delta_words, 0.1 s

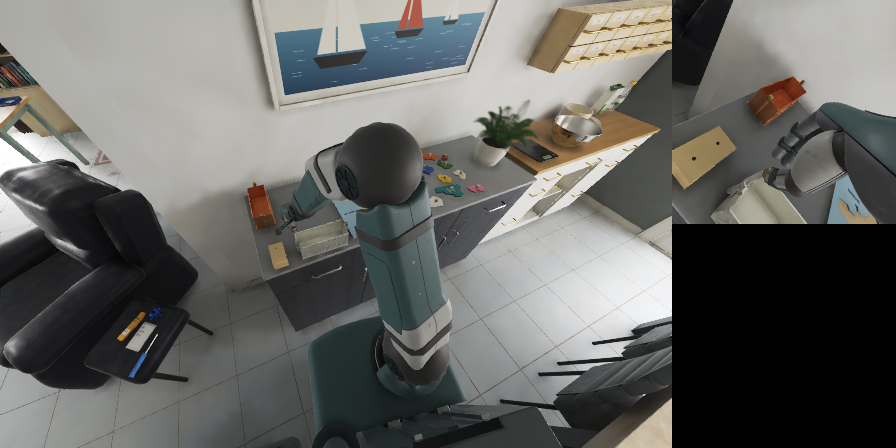R -161 641 493, 0 100 0, -57 0 82, 14, tips 16 32 124, 21 61 125, 4 61 126. Base. Head -12 52. Camera 809, 0 78 62, 100 0 0

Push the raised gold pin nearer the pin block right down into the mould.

R right 1 down 1 away 3 tipaway 0 close 5t500504500i500496500m500494500 B500500500
